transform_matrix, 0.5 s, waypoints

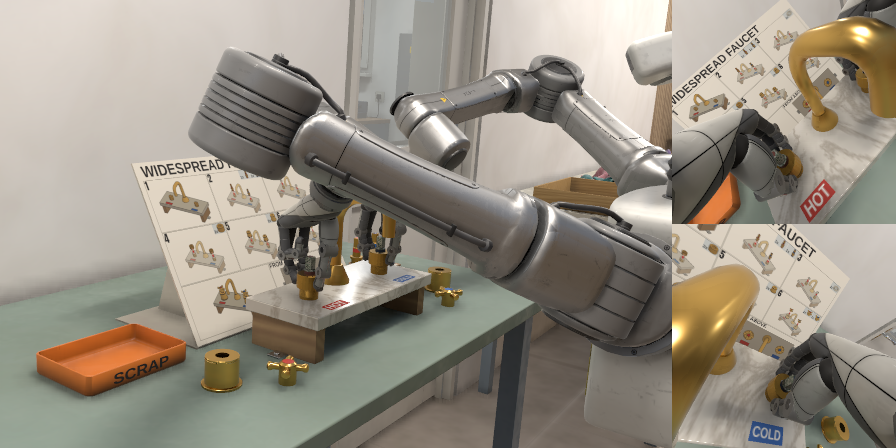R 557 -96 109, 0 -1 -100, 97 -25 0, 31, tips 15 27 134, 26 74 135, 7 76 135, -11 43 67. L 556 107 108, -1 -1 -100, -97 25 1, 32, tips 15 -27 134, 26 -75 136, 7 -75 134, -11 -43 67. Base. Camera -112 996 428, 56 -80 -21, -81 -58 5
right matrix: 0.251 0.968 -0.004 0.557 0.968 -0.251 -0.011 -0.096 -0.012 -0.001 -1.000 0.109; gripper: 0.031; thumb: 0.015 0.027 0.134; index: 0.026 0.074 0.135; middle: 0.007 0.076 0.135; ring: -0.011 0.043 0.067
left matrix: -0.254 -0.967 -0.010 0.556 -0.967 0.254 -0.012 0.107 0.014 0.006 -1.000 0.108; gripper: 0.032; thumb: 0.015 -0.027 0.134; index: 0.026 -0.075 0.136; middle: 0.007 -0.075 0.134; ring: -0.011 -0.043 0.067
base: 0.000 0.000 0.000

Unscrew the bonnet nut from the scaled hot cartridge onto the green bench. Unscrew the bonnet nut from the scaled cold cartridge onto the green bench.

right matrix: -0.715 0.699 0.001 0.557 0.699 0.715 0.000 -0.098 0.000 0.001 -1.000 0.109; gripper: 0.017; thumb: 0.016 0.041 0.131; index: 0.025 0.067 0.133; middle: 0.007 0.070 0.133; ring: -0.011 0.044 0.063
left matrix: 0.716 -0.698 0.002 0.558 -0.698 -0.716 0.000 0.105 0.002 -0.002 -1.000 0.109; gripper: 0.017; thumb: 0.016 -0.039 0.131; index: 0.025 -0.066 0.134; middle: 0.007 -0.071 0.133; ring: -0.011 -0.044 0.062
base: 0.000 0.000 0.001
